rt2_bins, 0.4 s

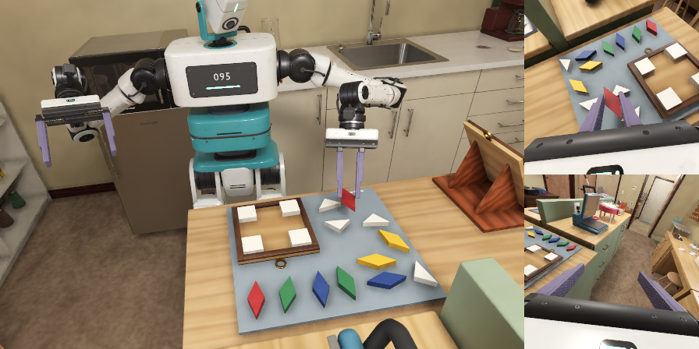R 433 -322 269, 84 31 -44, 39 -91 11, 128. L 437 316 101, 56 -12 -82, -22 -97 -1, 34. Base. Camera 1144 90 669, -82 1 -57, 5 100 -6

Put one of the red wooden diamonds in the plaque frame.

0 128 128 128 128 128 128 0 142 100 130 127 128 184 200 128 128 128
